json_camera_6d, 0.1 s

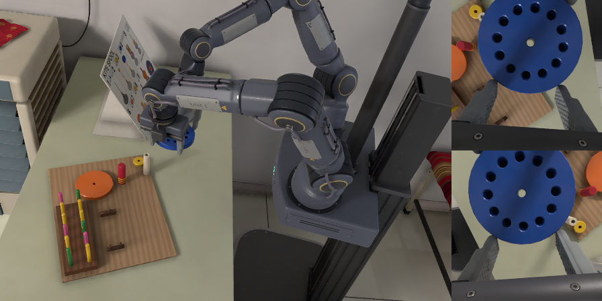R -122 -84 1256, -21 84 50, -94 -32 14, 66. L -155 -15 1174, -6 54 84, 94 31 -13, 67. Base. Camera 1100, 14 -71 -69
{"right": {"position": [-0.122, -0.084, 1.256], "rotation": [-0.277, 0.442, -0.853, -0.938, -0.316, 0.141], "gripper": 0.066}, "left": {"position": [-0.155, -0.015, 1.174], "rotation": [0.331, -0.780, 0.531, 0.942, 0.309, -0.133], "gripper": 0.067}, "base": [0.000, 0.000, 0.000]}

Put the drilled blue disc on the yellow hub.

{"right": {"position": [-0.122, -0.082, 1.252], "rotation": [-0.274, 0.426, -0.862, -0.938, -0.315, 0.143], "gripper": 0.066}, "left": {"position": [-0.154, -0.019, 1.178], "rotation": [0.335, -0.787, 0.518, 0.940, 0.313, -0.133], "gripper": 0.066}, "base": [0.000, -0.001, -0.068]}
